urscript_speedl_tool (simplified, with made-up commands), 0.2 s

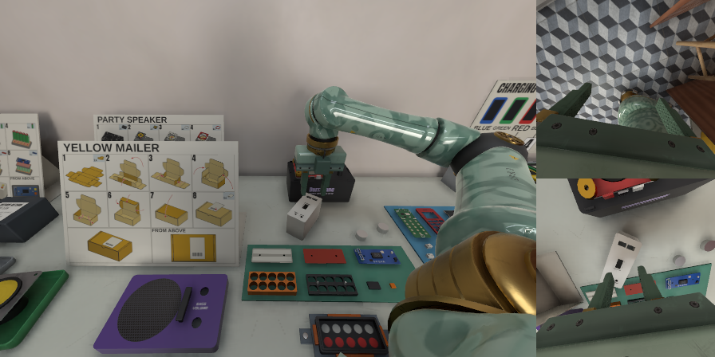R 120 319 417, -1 100 0, 100 1 0, 41. L -416 629 -128, 0 100 0, 59 -1 81, 110. Base. Head -44 34. Camera 1269, 0 56 83, 100 0 0

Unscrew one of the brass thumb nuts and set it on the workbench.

right: speedl(in_tool([0.216, 0.086, -0.016, 0.04, 0.00, -0.02]), a=5)
right: rq_move(67)
left: speedl(in_tool([0.000, 0.000, 0.000, 0.00, 0.00, 0.00]), a=5)
left: rq_move(0)
set_base([0.000, 0.000, 0.00])
set_head([0.00, 0.00])
